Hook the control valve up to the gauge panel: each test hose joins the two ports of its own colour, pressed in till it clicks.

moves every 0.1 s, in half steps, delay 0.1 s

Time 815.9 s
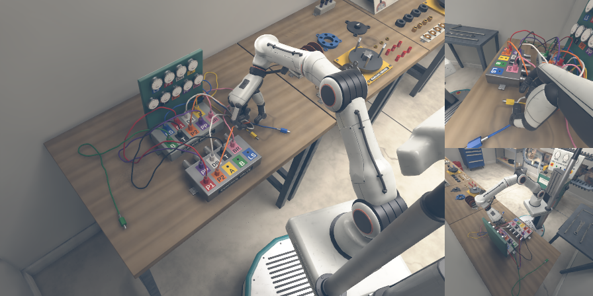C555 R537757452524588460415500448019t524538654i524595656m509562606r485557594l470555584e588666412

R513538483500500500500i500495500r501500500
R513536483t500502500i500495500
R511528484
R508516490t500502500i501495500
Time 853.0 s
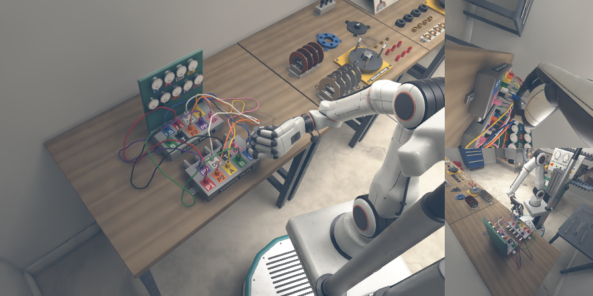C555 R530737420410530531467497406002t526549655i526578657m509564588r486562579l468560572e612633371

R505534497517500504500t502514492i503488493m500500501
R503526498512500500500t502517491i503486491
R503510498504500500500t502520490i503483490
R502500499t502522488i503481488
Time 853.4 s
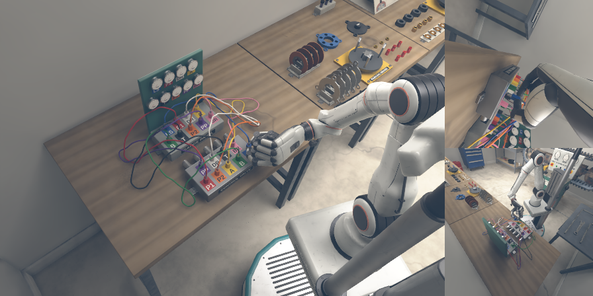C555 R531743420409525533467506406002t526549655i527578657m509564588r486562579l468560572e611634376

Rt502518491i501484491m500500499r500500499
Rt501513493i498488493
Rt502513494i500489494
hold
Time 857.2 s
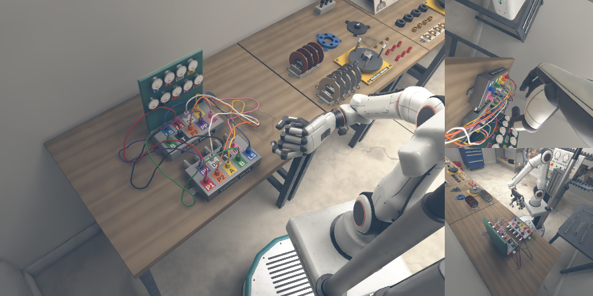C555 R552725420410527534467507406030t522531657i523602658m509562604r486558590l469557581e618629356

R514476503r500500503l501500502
R506488501
Rl501499502
hold
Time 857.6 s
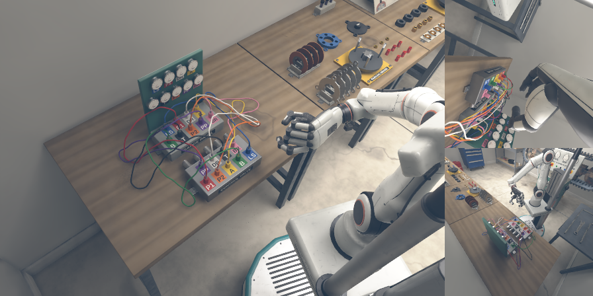C555 R555720420410527534467507406030t523531656i523602658m509562605r486558593l470557583e618629352

hold
Rl500499501
hold
R500500500
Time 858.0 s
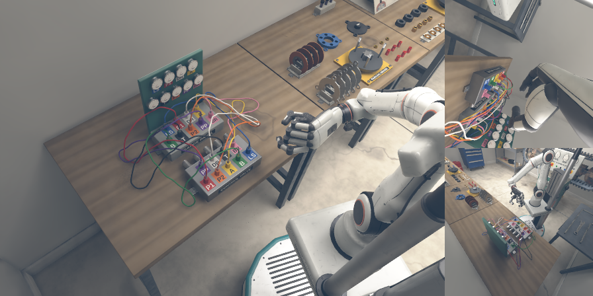C555 R555721420410526534467507406030t523531656i523602658m509562605r486558594l470555584e618629352

hold
hold
hold
hold
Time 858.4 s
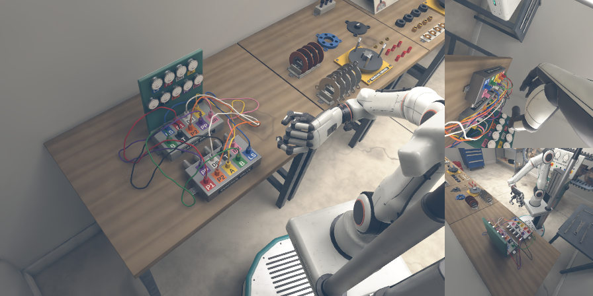C555 R555721420410526534467507406030t523531656i523602658m509562605r486558594l470555585e618629353

done
